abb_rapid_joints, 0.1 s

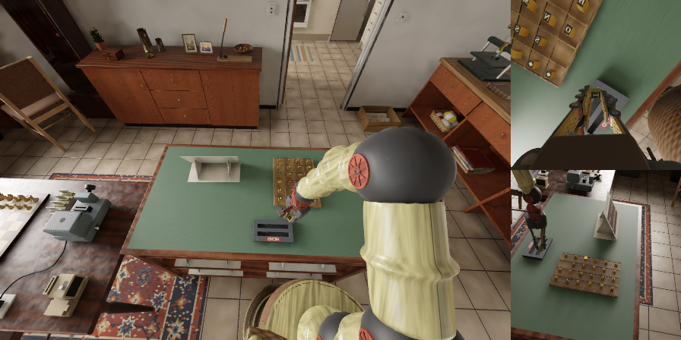R joints -17 6 39 114 6 16 57, 432 133 90, 7 5 -100, -71 -70 -8, 19. Torso joints 259. Base. Camera 48 210 941, 58 14 -80, 23 -97 0
MoveAbsJ [-17.2,6.1,39.2,113.9,5.7,16.1,57.4], vmax, fine, tool0;
g_MoveTo 19.5;
Set_torso [258.6];
Set_base [0.0,0.0,0.0];

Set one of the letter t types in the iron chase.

MoveAbsJ [-19.9,3.3,39.5,120.1,1.2,11.2,83.5], vmax, fine, tool0;
g_MoveTo 13.8;
Set_base [0.1,0.0,0.0];
